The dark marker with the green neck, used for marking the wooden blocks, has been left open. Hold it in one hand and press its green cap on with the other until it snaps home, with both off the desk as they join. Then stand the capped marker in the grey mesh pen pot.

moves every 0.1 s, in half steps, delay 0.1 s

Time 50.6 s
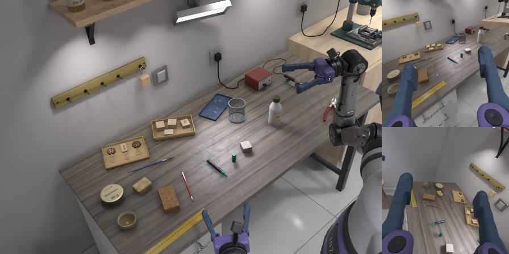C542 R564680500403507477476494597100e626755514 L508719404493507600599489508100e548768302

hold
R494506501500502497500
R486518502498506493500
R472532504494512488500
R460546507492518484500
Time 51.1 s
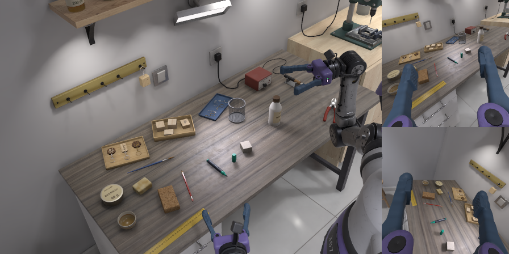C542 R561684500402512481481498598100e628756513 L508719404493507600599489508100e548768302

R450556513490522480500
R444562515490524477500
R441564516491526476500
R442566514491526476500
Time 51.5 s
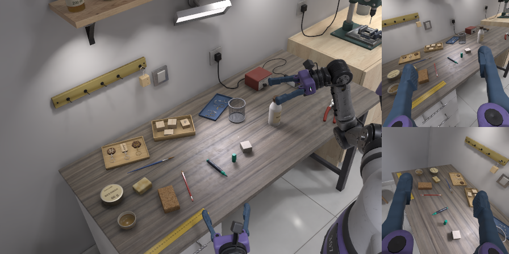C542 R549697503404528498499507600100e632755514 L508719404493507600599489508100e548768302

R444570508491526476500
R446574502490526477500
R451580499488526476500
R455584497489526474500
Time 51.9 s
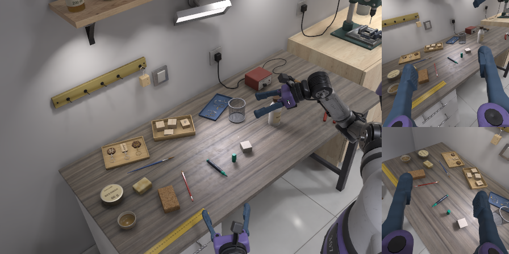C542 R535716504413548515523513596100e634749518 L508719404493507600599489508100e548768302

R459586495491526476500
R461586496491526476460
R460590497491526476460e448490509
R458592499491526476460e435516494
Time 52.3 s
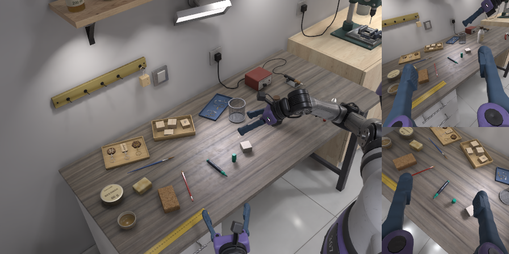C542 R526736503428564527545513588081e627743522 L508719404493507599599489508100e548768302

R458594499491524476460e430532480
R460596497491524476480
R461598496491526476500e436524475
R461598496492526477500e441500489
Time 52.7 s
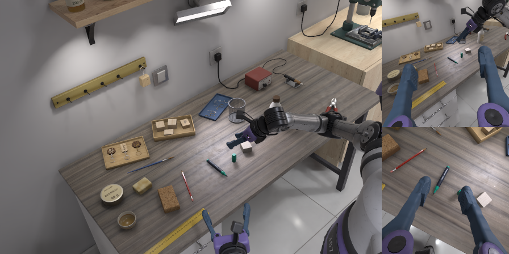C542 R517757502448578535563508577048e611749517 L508719404493507599599489508100e548768302

R464592498494524478500e445486497
R467586498493522480500e448482496
R474568498493518482500e457482498
R481546498494512488500e468484499
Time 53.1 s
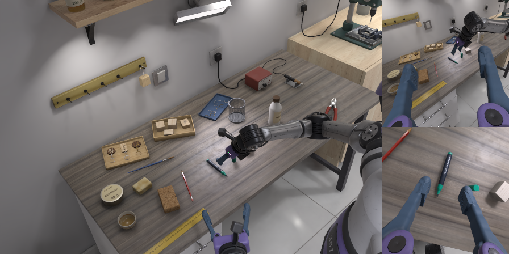C542 R511773502465585538575501567048e600746516 L508719404493507600599489508100e548768302

R491524498496506495500e484490501
R498508499e497496500
R500502500e500498500
hold
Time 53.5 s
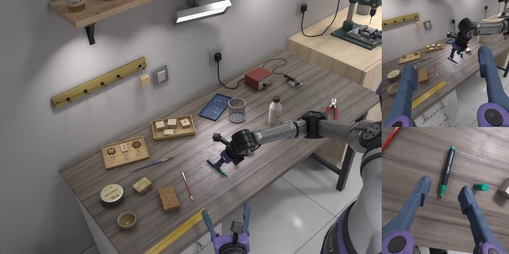C542 R510777502468587538577500564048e598744516 L508719404493507600599489508100e548768302

hold
R498506503
R496518505502500501485
R496536509503500502500
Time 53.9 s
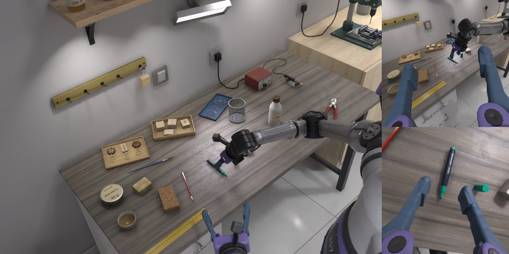C542 R509779502468587538576500564048e598745516 L508719404493507600599489508100e548768302

R492550514503502502500
R492552514503502502500
R493542512503500502500
R496532509503500502500
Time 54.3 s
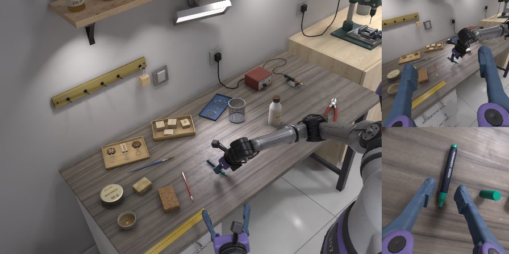C542 R508790506466585541577500564033e600748514 L508719404493507600599489508100e548768302

R495524506
R498516503502500501500
R499506502502500501477
hold
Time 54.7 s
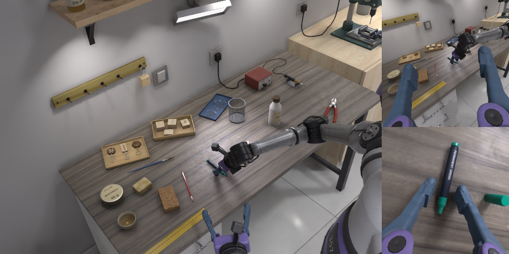C542 R507792506465584542577500564032e600749514 L508719404493507600599489508100e548768302

hold
hold
hold
hold
R503488500500500500496 L498502503500500497500
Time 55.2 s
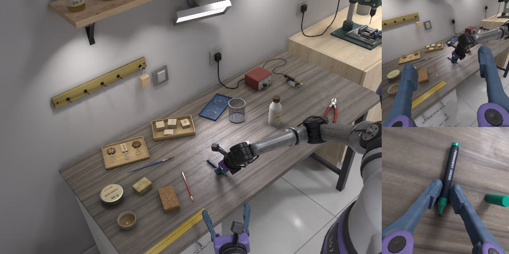C542 R507792506466584542577500564014e600749514 L508719404493507600599489508100e548768302

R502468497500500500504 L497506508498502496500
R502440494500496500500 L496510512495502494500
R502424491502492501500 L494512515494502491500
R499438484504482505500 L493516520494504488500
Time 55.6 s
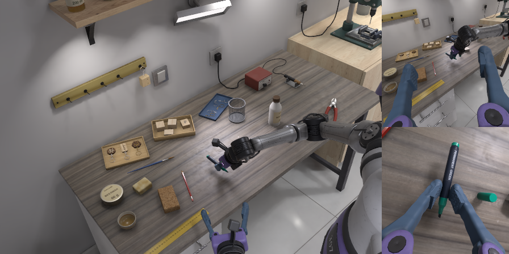C542 R508779504462583541574500567013e599745516 L506721407495511599598483506100e547768304

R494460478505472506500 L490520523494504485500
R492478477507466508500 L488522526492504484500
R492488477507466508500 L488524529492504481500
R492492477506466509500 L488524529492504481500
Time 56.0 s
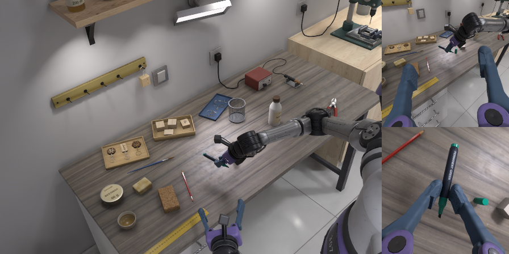C542 R506774499448579534555500584008e603742519 L504726413501517599595470504100e543766308

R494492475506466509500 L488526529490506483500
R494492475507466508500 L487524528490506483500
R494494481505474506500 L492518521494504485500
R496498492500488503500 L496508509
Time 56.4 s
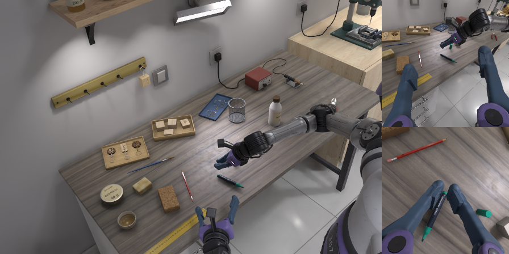C542 R505773495438575525536499593008e608740521 L502731418506521597592460503100e540764313

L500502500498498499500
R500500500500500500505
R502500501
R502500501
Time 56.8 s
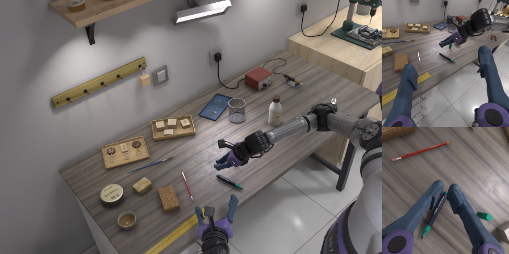C542 R505773495438575524535499594013e608740521 L502731418506522597591460504100e540764313

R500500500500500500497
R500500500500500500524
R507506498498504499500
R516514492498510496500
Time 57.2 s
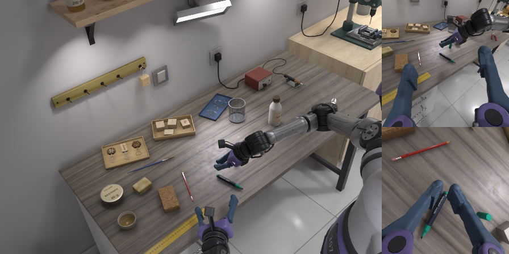C542 R506774494439575525537500593036e608740521 L502731418506522597591460504100e540764313

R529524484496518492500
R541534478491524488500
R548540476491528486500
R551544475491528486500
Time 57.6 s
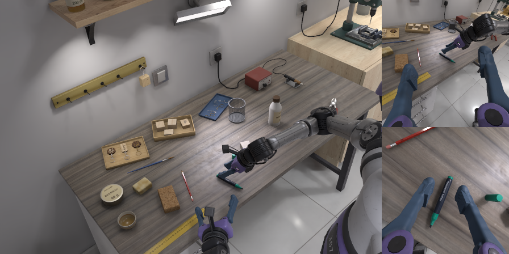C542 R514780490449581530552500586037e607745519 L502731418506522597591460504100e540764313

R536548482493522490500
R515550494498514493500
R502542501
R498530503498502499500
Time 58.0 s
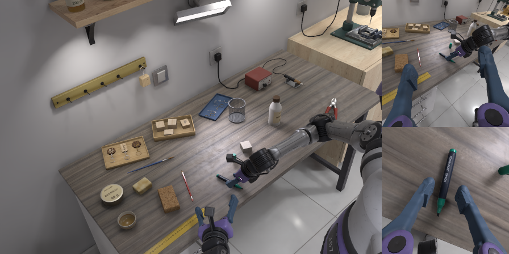C542 R519790488458584533561500579037e607749516 L502731418506522597591460504100e540764313

R498516503
hold
hold
R497506500500500500490
R497506500500500500490
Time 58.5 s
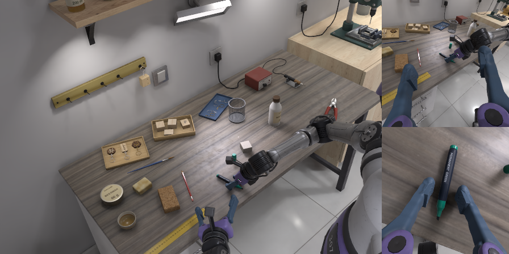C542 R519792488458585533562500579037e608750516 L502731418506522597592460504100e540764313

R497506500500500500490
R497504500500500500490
R497504500500500500490
R499504502500500500491
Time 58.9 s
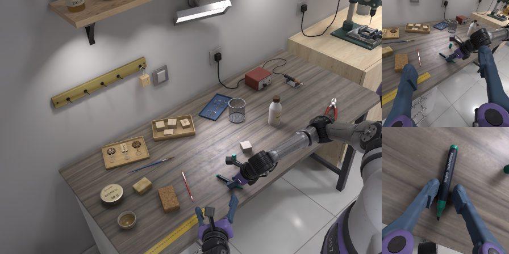C542 R518792488458585533562500579018e607750515 L502731418506522597591460504100e540764313

hold
hold
hold
R499502502500500500496
R499502502500500500505
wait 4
R502486501 L498502503500500497500
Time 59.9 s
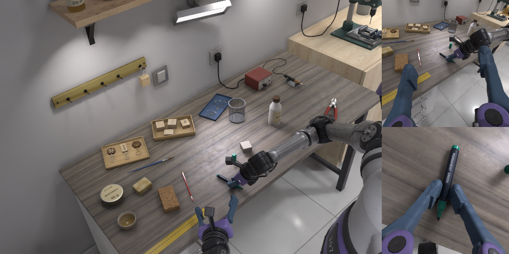C542 R518792488458585533562500579014e607750515 L502731418506522597592460504100e540764313

R501466498500498500500 L498506506498502496500
R501436496500494503500 L498508509498502496500
R500422493502490504500 L496510509498502493500
R493436490504480505500 L495512514497502490500
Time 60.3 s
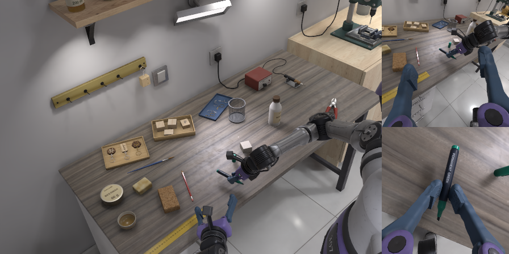C542 R519780487455584531558501581014e606746518 L501733420508523597590456503100e539764314

R486464485505470506500 L492514517496502489500
R484480485507464508500 L493516520495504486500
R484488485507464508500 L492520521494504485500
R485490484504464508500 L490522523494504485500
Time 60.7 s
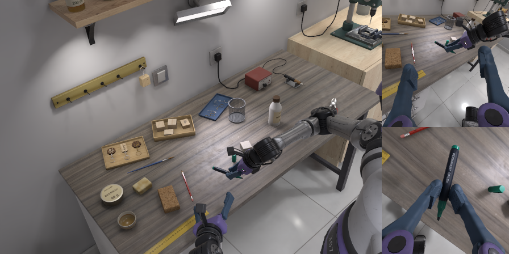C542 R515774484443579521533499594014e608742520 L499737425514526596584446503100e537762318

R485490484504464508500 L489522524494504485500
R485490484506464509500 L491522526495504484500
R485490484506464509500 L490522523495504484500
R484490485506464509500 L490520523494504485500
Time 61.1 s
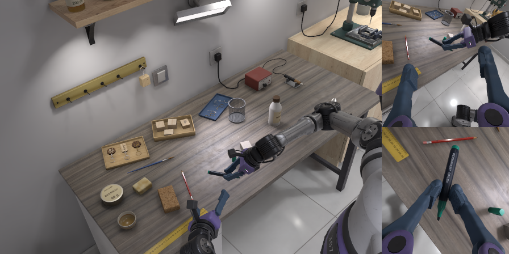C542 R511772480434575507506496600014e612739523 L497742430521528594577436502100e535760324

R484490485504464508500 L490520523494504485500
R485490484504466508500 L490520523494504485500
R485488484506466509500 L490522523495504484500
R485488484507464508500 L489522524495504484500
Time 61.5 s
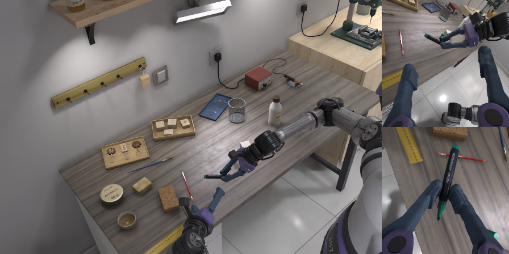C542 R508770477430571493482492598014e614736525 L495746435526529592570428502100e533757330

R486490485507464508500 L492522524494504485460
R486490485506464509500e500480507 L492520524494504485460
R486490485504464508500 L490520523494504485460
R486488485504464508500 L490520523494504485460
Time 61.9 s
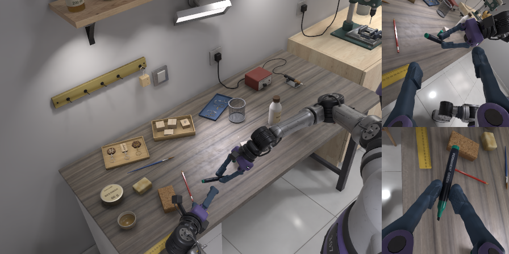C542 R505767473430567476457486589014e613732526 L493751440533529590561421503060e531753337

R488490483506466509500 L490520523495504486482
R488490483507466508500 L491518518495504486500
R488490483507464508500 L492514517496502489500
R486490485506464509500 L495512514496502492500
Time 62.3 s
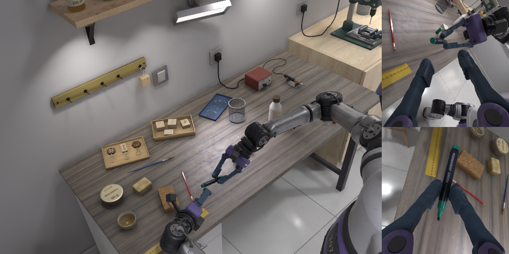C542 R502765470434564461436479574014e611731526 L491754444539528588552415504042e530748344

R488490483506464509500 L497510510498502493500
R488490483507466508500 L497506508498500496500
R490492487505470506500 L496504505498500496500
R493494490504478505500
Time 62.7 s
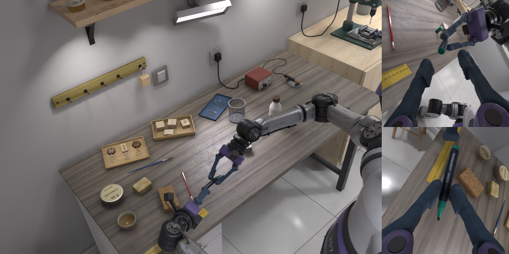C542 R500763466442562447421473554014e606732524 L490756446541528587549413505042e529746347

R496496495502486504500
R498498496 L500500500
R500500500500498500500
hold
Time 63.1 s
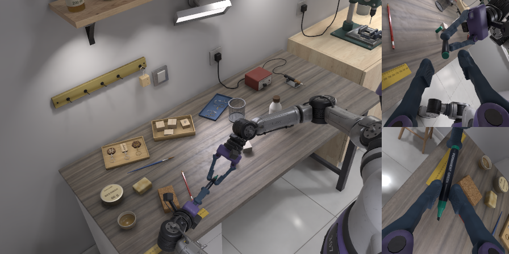C542 R499762465445562444418471549014e605733524 L490756446541528587548413505042e529745348

R500500500
L502500501
L504502511
L510508523
L518512536
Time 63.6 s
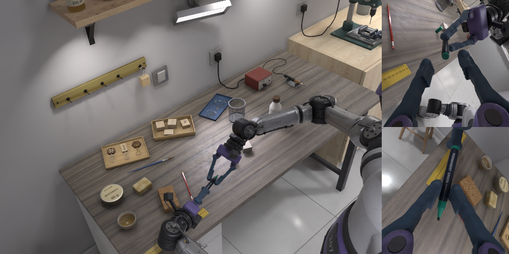C542 R499762465445562444418471549014e605733524 L491757448541528587548413505042e530745349

L523514547499502502500
L524514548
L521514543
L513512530
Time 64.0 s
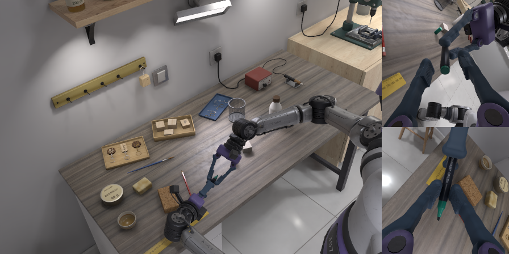C542 R499762465445562444418471549014e605733524 L496760458542529586549413505042e532743357

L508506519
L506502509
hold
L500500500498500499500
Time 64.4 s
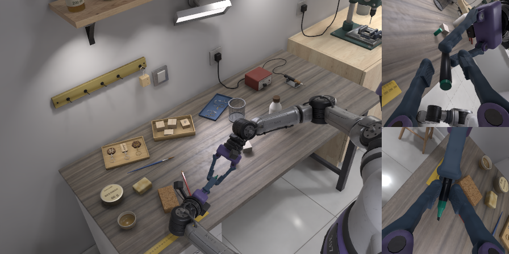C542 R499762465445562444418471549014e605733524 L497761461542529586549413505042e533742359

L498500499498500499460
L500500500500500500460
L500500500500500500460
L500500500500500500472
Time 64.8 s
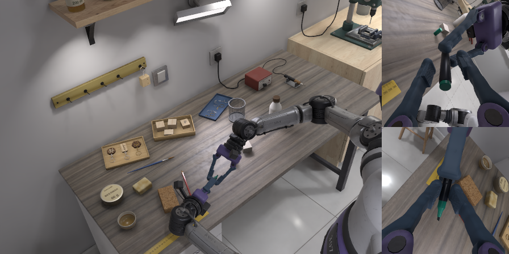C542 R499762465445562444418471549014e605733524 L497761461542529586548413506014e533742359

hold
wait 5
R500500500500500500528
hold
hold
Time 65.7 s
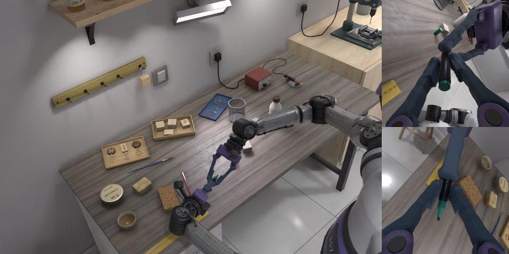C542 R499762465445562444418471549014e605733524 L497761461542529586549413506013e533742359

hold
hold
hold
R504496505
R513488512
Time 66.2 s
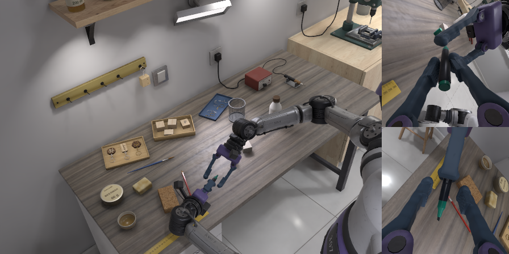C542 R499762465445562444418471549042e605732524 L497761461542529586549413506013e533742359

R525476526
R537466540501502498500
R541472558499510494500
R542496574496518489500
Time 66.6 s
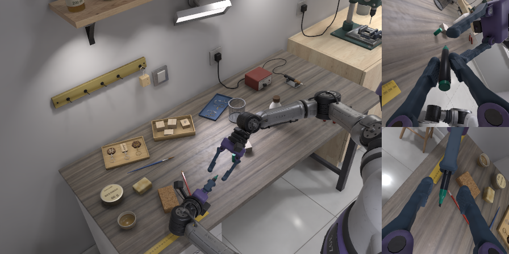C542 R506756473444562445418471550042e614726528 L497761461542529586548413506013e533742359

R541516583494524485500
R538524583495528484500
R535528584495530484508
R535532584495530484500
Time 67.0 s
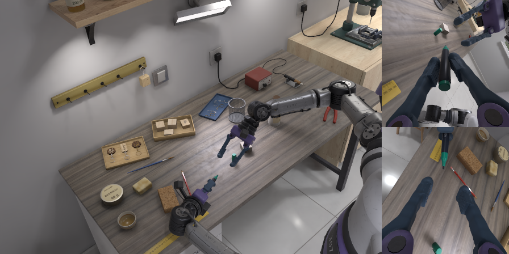C542 R515761493441567455429484569042e626718530 L497761461542529586549413506013e533742359

R537534585495530484500
R537534585495530484500
R536534579495528484500
R532532571496526485500
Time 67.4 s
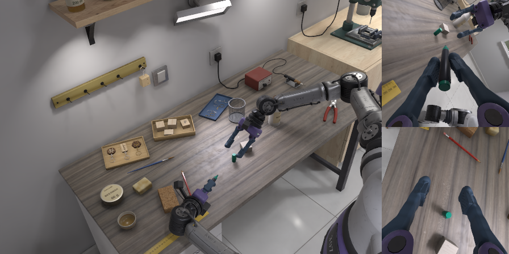C542 R522767510441572464443494582050e634712531 L497761461542529586549413506013e533742359

R524524558497520488500
R517518540498514493500
R510510523500508497500
R504504508500504497500
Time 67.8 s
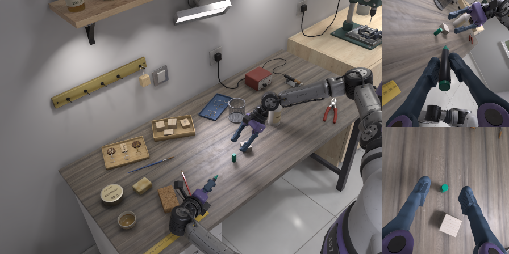C542 R527772521442576471455500589050e636710531 L497761461542529586549413506013e533742359

hold
hold
hold
R497506498502504501500
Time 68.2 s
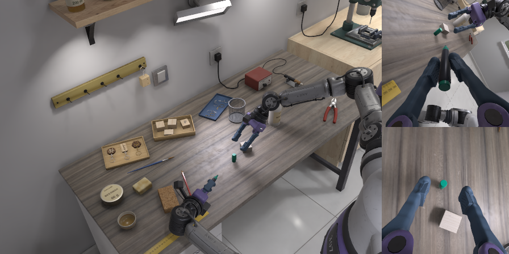C542 R527772522443577471456500590050e636710531 L497761461542529586549413506013e533742359

R494514498502510501487
R491524496499518502500
R486532492499524502500
R482546491499520502500
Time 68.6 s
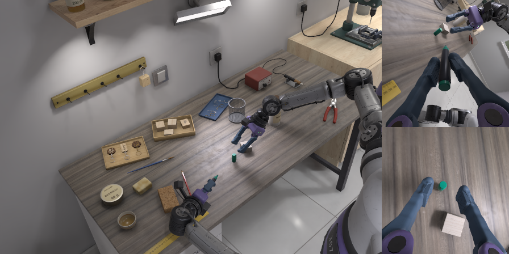C542 R525777521439576479468500595037e635712531 L497761461542529586549413506013e533742359

R478552493500514500500
R482546494
R488530496
R494514498
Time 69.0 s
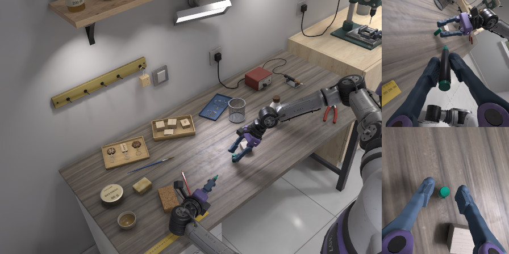C542 R521787519437576483473500596037e631718530 L497761461542529586549413506013e533742359

hold
hold
R500500500500500500463
hold
hold
